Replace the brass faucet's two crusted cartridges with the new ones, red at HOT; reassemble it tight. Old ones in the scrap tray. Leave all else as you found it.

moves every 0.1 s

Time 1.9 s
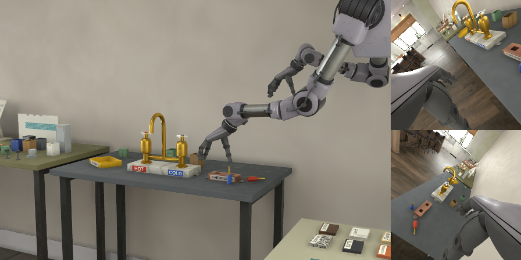C509 R605550820500600500411500545096t515488623i526605624m505606625r484606622l460602603e703526790 L526608739500600500589500455096t515512623i526395624m505394625r484394622l460398603e601544667

hold
R500501495500498500500
R500504489500494500500
R500507479500489500500
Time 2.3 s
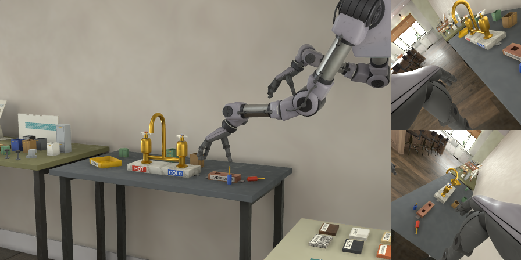C509 R605551816500600500408500539096t515488623i526605624m505606625r484606622l460602603e704526790 L526608739500600500589500455096t515512623i526395624m505394625r484394622l460398603e601544667

R499509470500484500500
R499510466500482500500
R499511464500482500500
R500511464500481500500
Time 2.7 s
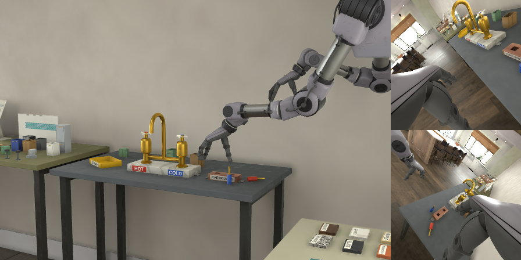C509 R605556801500600501401500514096t515488623i526605624m505606625r484606622l460602603e705531784 L526608739500600500589500455096t515512623i526395624m505394625r484394622l460398603e601544667

R500511465499481500500
R500509469499484500500
R499506477500488500500
R499504487500493500500
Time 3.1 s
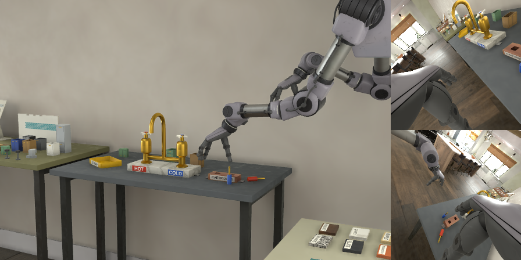C509 R605559790500600501400500493096t515488623i526605624m505606625r484606622l460602603e703538776 L526608739500600500589500455096t515512623i526395624m505394625r484394622l460398603e601544667

R499502495
R500500499
hold
hold
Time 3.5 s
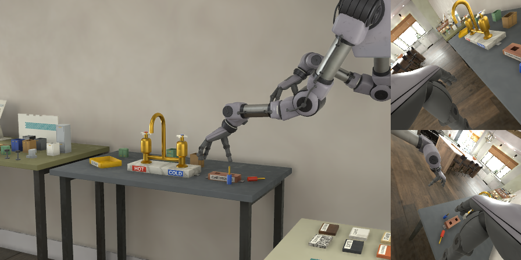C509 R604560789500600500400500491096t515488623i526605624m505606625r484606622l460602603e703539775 L526608739500600500589500455096t515512623i526395624m505394625r484394622l460398603e601544667

L498500499500499501500
L489498493501497504500
L475494484503493510500
L460489473505488516500
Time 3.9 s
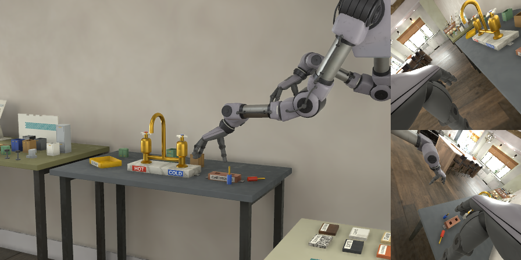C509 R604559789500600500400500491096t515488623i526605624m505606625r484606622l460602603e703539775 L518606734490599503592511462096t515512623i526395624m505394625r484394622l460398603e601544665

L449480463508486523500
L443469457511487528500
L445458454514490532500
L451447454516495535500
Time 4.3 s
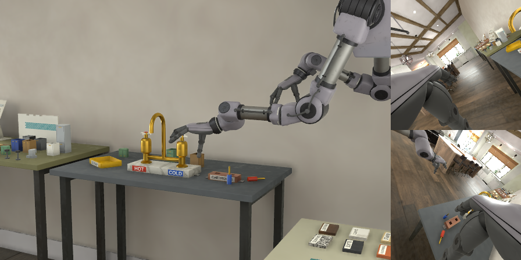C509 R604559789500600500400500491096t515488623i526605624m505606625r484606622l460602603e703539775 L495593718453588512586548481096t515512623i526395624m505394625r484394622l460398603e600549654

L464441459515503534500
L478438465514510532500
L492439473512516528500
L506447481508520523500
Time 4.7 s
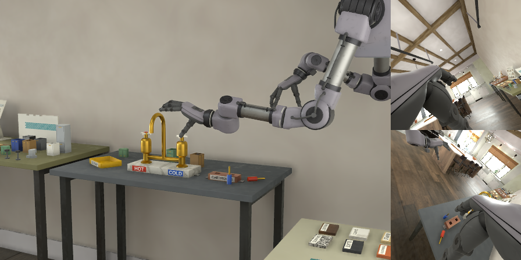C509 R604560789500600500400500491096t515488623i526605624m505606625r484606622l460602603e703539775 L484564703423550539549586486096t515512623i526395624m505394625r484394622l460398603e601552637

L514459488504521517500e504502469
L519469491501521512500e504502474
L519479495499518506500e503500479
R500500500500499500500 L515486497498513503500
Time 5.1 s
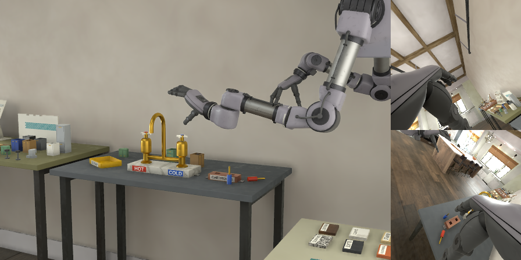C509 R604559789500600500400500491096t515488623i526605624m505606625r484606622l460602603e703539775 L492552701431539561530592475096t515512623i526395624m505394625r484394622l460398603e602553626

L510493498499508502500
L505498499
L501499500500501500500
hold
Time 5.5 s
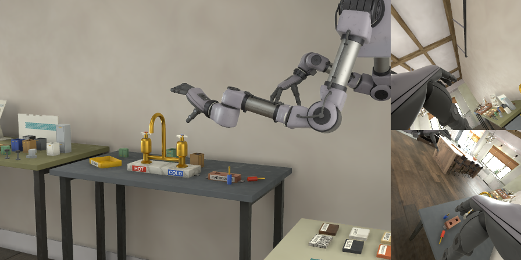C509 R604560789500600500400500490096t515488623i526605624m505606625r484606622l460602603e703539775 L494551700434539564528592473096t515512623i526395624m505394625r484394622l460398603e602553623

hold
hold
L501499500500501500500
L505498499499504500500
L512496497497509501500
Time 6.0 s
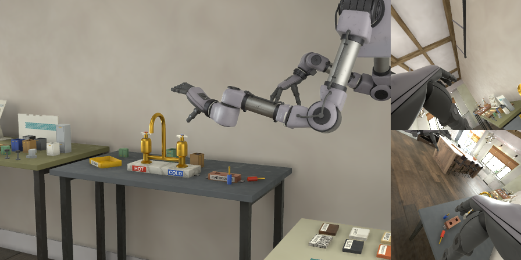C509 R604560789500600500400500490096t515488623i526605624m505606625r484606622l460602603e703539775 L495550701435539566527592472096t515512623i526395624m505394625r484394622l460398603e602553622

L520496494494513500500
L527497491491518498500
L533501488486520495500
L537507482481520491500
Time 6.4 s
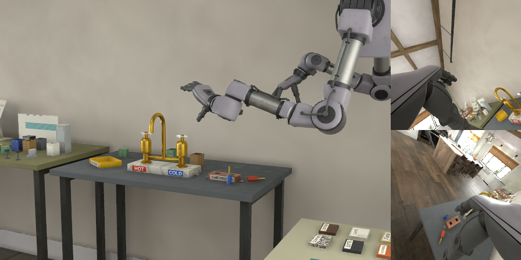C509 R604560789500600500400500490096t515488623i526605624m505606625r484606622l460602603e703539776 L506550697454550573520586454096t515512623i526395624m505394625r484394622l460398603e604552612

L540513475476518487500
L538517466472514484500
L534517458470507482500
L531515452469500482500
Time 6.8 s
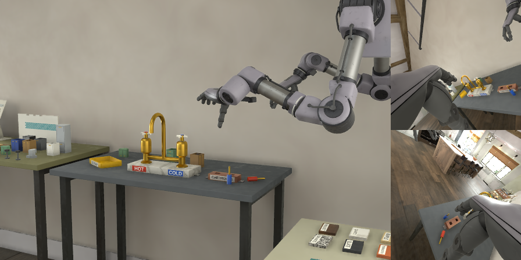C509 R604560789500600500400500490096t515488623i526605624m505606625r484606622l460602603e703539776 L524557683482583553525555421096t515512623i526395624m505394625r484394622l460398603e605547597

L526510450469494484500
L520505452472490487500
L514500458476488490500
L510497465481489493500
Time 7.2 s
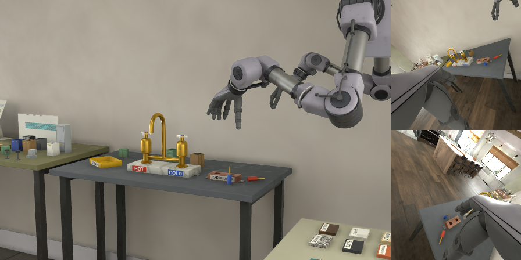C509 R604560789500600500400500490096t515488623i526605624m505606625r484606622l460602603e703539776 L534561660497599513544513411096t515512623i526395624m505394625r484394622l460398603e606541585

L507496475487491496500
L504498485492494498500
L502499494
hold
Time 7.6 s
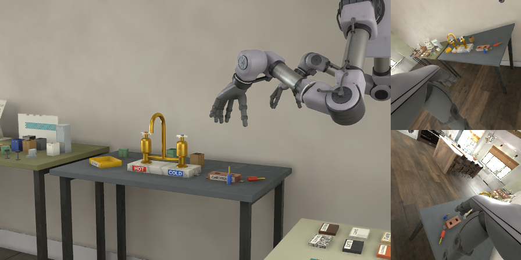C509 R604560789500600500400500490096t515488623i526605624m505606625r484606622l460602603e703539776 L536560653500600500552500415096t515512623i526395624m505394625r484394622l460398603e605539582

hold
hold
hold
B501502498
B504506493
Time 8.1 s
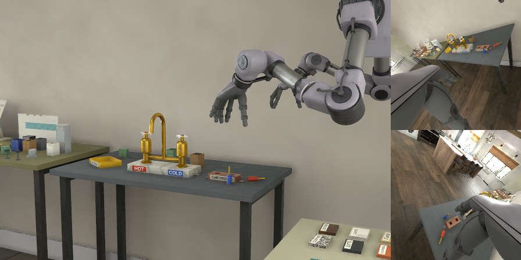C509 R605560789500600500400500491096t515488623i526605624m505606625r484606622l460602603e703539775 L536560653500600500552500415096t515512623i526395624m505394625r484394622l460398603e605539582

L499500500 B508510488
B511514483
B513518478
B516522474
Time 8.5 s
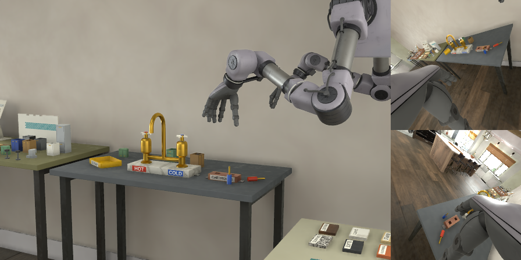C509 R604560788500600500400500496096t515488623i526605624m505606625r484606622l460602603e701539770 L528560656500600500548500412096t515512623i526395624m505394625r484394622l460398603e594539582

B519526469
B522530464
B525533461
B528536456
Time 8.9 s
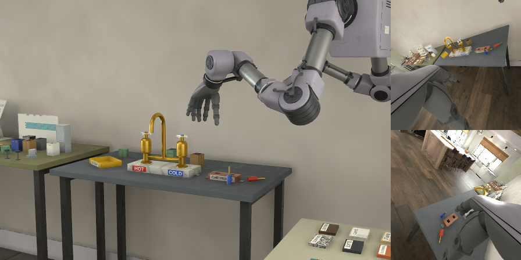C509 R602560787500600500400500506096t515488623i526605624m505606625r484606622l460602603e697539759 L513560663500600500538500408096t515512623i526395624m505394625r484394622l460398603e570539583

B530538453
B532542449
B534544446
B537547442
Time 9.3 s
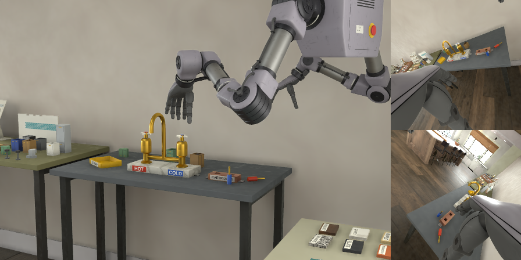C509 R599560786500600500402500521096t515488623i526605624m505606625r484606622l460602603e689539743 L492560677500600500523500403096t515512623i526395624m505394625r484394622l460398603e537539589

B539549441
B541552437
B543553435
B543553434
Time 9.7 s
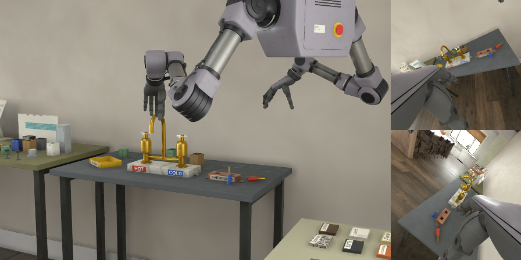C509 R594560785499600500408499539096t515488623i526605624m505606625r484606622l460602603e675539726 L469560698500600500505500400096t515512623i526395624m505394625r484394622l460398603e497539603

B544555431
B545556431
B546557430
B546557430
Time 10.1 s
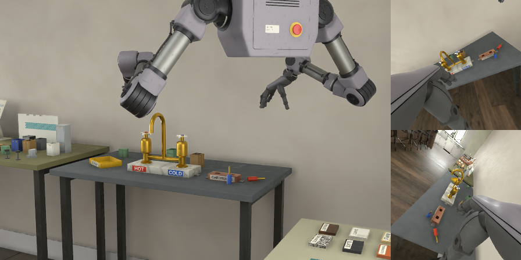C509 R590560785499600500418499558096t515488623i526605624m505606625r484606622l460602603e656539710 L449560726500600500484500401096t515512623i526395624m505394625r484394622l460398603e456539627

B546558428
B547558427
B547557429
B547558428
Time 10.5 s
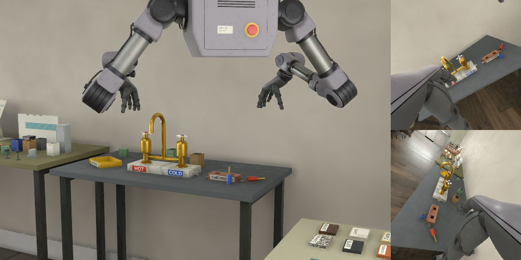C509 R586560785500600500433500574096t515488623i526605624m505606625r484606622l460602603e634539698 L436560759500600500463500407096t515512623i526395624m505394625r484394622l460398603e420539661

B545556431
B545556431
B544555433
B541552436
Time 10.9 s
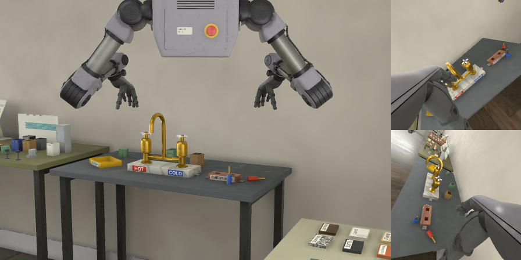C509 R581560787500600501450499586096t515488623i526605624m505606625r484606622l460602603e611539692 L429559792500600500444500417096t515512623i526395624m505394625r484394622l460398603e394539700

B540550438
B538548441
B536546444
B534543447
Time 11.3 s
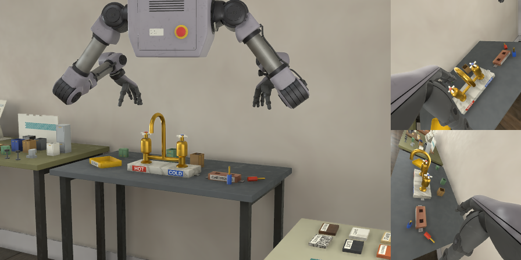C509 R578560789500600500466499594096t515488623i526605624m505606625r484606622l460602603e589539690 L429560822500600500430500428096t515512623i526395624m505394625r484394622l460398603e378539737

B532541450
B529538454
B527535457
B524532461
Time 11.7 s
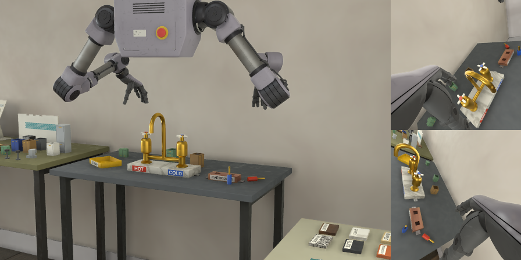C509 R576560791500600500480500598096t515488623i526605624m505606625r484606622l460602603e573539692 L433560845500600500421500439096t515512623i526395624m505394625r484394622l460398603e370539769

B521528467
B518524472
B515520476
B512516480
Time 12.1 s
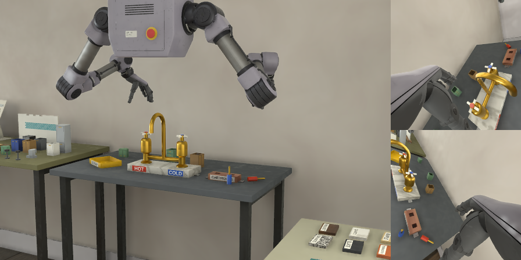C509 R574560793500600500488500599096t515488623i526605624m505606625r484606622l460602603e563539694 L437560858500600500416500446096t515512623i526395624m505394625r484394622l460398603e368539789

B509512485
B506509489
B503505494
hold
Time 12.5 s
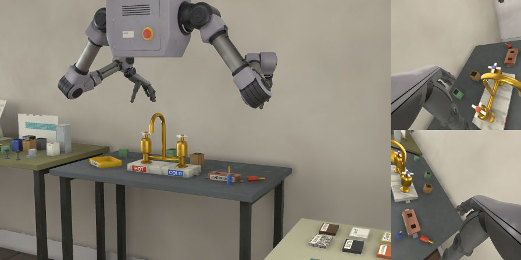C509 R574560794500600500492500600096t515488623i526605624m505606625r484606622l460602603e559539695 L439560865500600500414500450096t515512623i526395624m505394625r484394622l460398603e367539797

hold
hold
Lm500507500r500502500
Lm500533494r502520501l502508504
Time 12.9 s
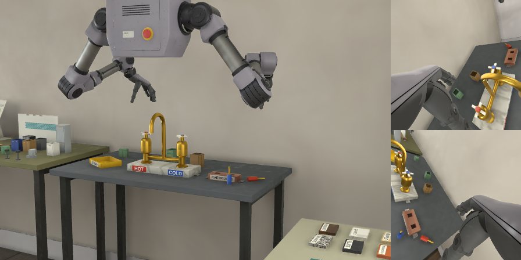C509 R574560793500600500492500600096t515488623i526605624m505606625r484606622l460602603e559539695 L439560864500600500414500450096t515512623i526395624m505395625r484394622l460398603e367539796

Lm500555473r504552487l508536505
Li500501500m500551457r505562457l512560485
Lm500527461r503541447l510553458
Lm500508478r500514461l505527455
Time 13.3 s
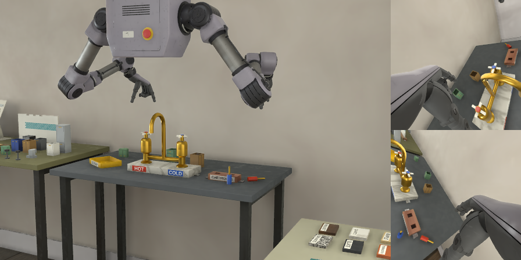C509 R574560793500600500492500600096t515488623i526605624m505606625r484606622l460602603e559539695 L439560864500600500414500450072t515512623i526396625m505455585r489460583l473459589e367539797

Lm500503492r500501484
Lm500501495r500500495l500499490
L500501500t500499500i499506501m500500496l500499496
L501506501t500495501i499509501
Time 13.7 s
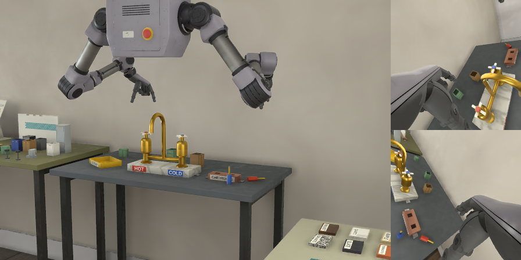C509 R574560793500600500492500600096t515488623i526605624m505606625r484606622l460602603e559539695 L439560865500600500414500450070t515512623i526397625m505457575r489460567l473463561e367539796

L502514502t500492501i499511501
L504526504501499499500t500490501i499511500
L505537506501499498500t500490500i499511500
L505544505501499498500t500489500i499511500
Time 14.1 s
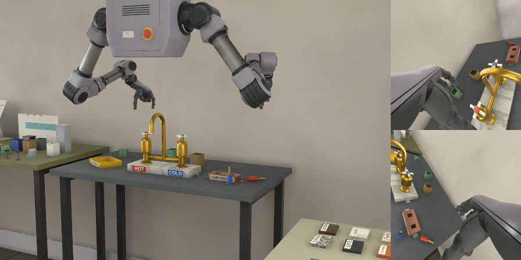C509 R574560793500600500492500600096t515488623i526605624m505606625r484606622l460602603e559539695 L440568866501600500414501449054t515502624i524410626m505457574r489460566l473463560e375545791

L504547504502499499500t500489500i499510500
L502543502502499499500t500489500i500505500
L500536500t500490500i500505500
L499526500t500490500i499511499m500500499r500500499l500500499
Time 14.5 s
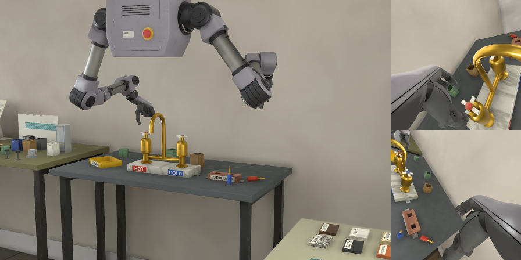C509 R574560793500600500492500600096t515488623i526605624m505606625r484606622l460602603e559539695 L442587867504600502415504448036t515489624i523421626m505457574r489460566l473463560e383550784

L500516500t500502500i500501500m500500501
L500509501t500501500i500499500m500500501
L500503500t500497500i500501500m500500501
Lt500497500i500499500
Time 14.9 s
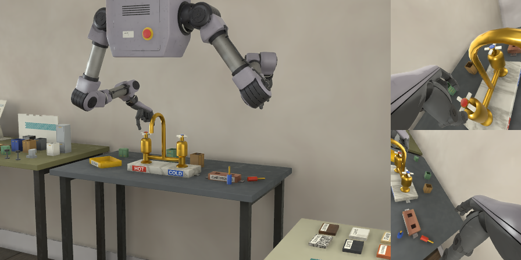C509 R574560793500600500492500600096t515488623i526605624m505606625r484606622l460602603e559539695 L442594868503600502415504448031t515486624i523424625m505457575r489460566l473463559e385551782

Lm500500499
L500500500t500499500i500501500
L500505500t500495500i500504500
L500510500
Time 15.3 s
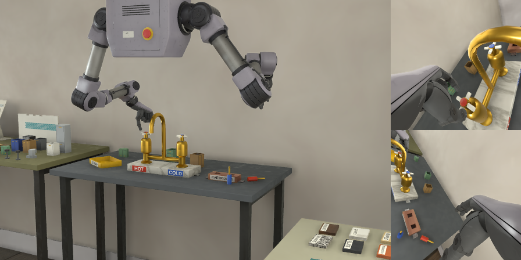C509 R574560793500600500492500600096t515488623i526605624m505606625r484606622l460602603e559539695 L442595867503600502415504448024t515481624i523427625m505457574r489460566l473463559e385551782

L500515500t500499500i500501500
L500517500t500490498i499510498m500500499r500500499
L500516500t500499500i500501500m500500501r500500501
L500512500t500495499i500504499m500500501r500499500
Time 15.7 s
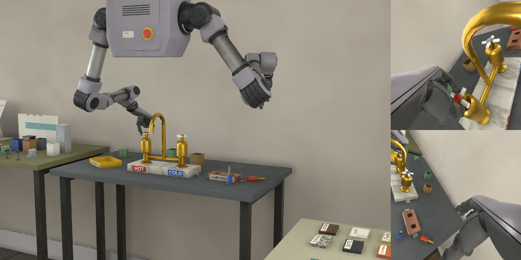C509 R574560793500600500492500600096t515488623i526605624m505606625r484606622l460602603e559539695 L442602867503600502415504448016t515475624i522432625m505457574r489460566l473463559e387552781

L500506500t500503501i501496501r500500501
hold
L500500500
hold
Lt500498500i500501500
Lt500494500i500504500
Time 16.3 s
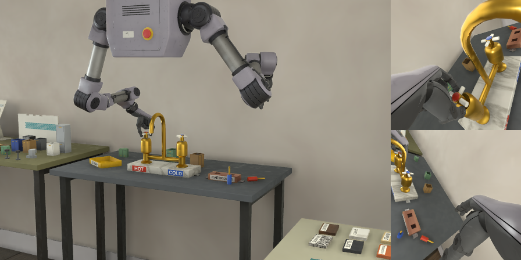C509 R574560793500600500492500600096t515488623i526605624m505606625r484606622l460602603e559539695 L442603867503600502415504448019t515477624i523430625m505457575r489460566l473463559e388552781

hold
Lt500495500i500504500
Lt500496500i500504500
Lt500496500i500504500
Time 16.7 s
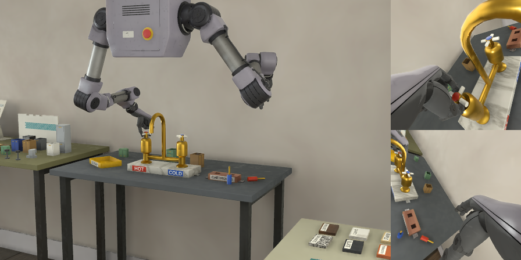C509 R574560793500600500492500600096t515488623i526605624m505606625r484606622l460602603e559539695 L442603867503600502415504448010t515471625i522435625m505457575r489460566l473463559e388552781

Lt500501500i500504500
Li500505500
L500500500t500493498i499505498m500500499
Lt501482495i499514495m500500497r500500497l500499498
Lt502473491i498522490l500500497
Lt503473490i498524489m500500497r500500497
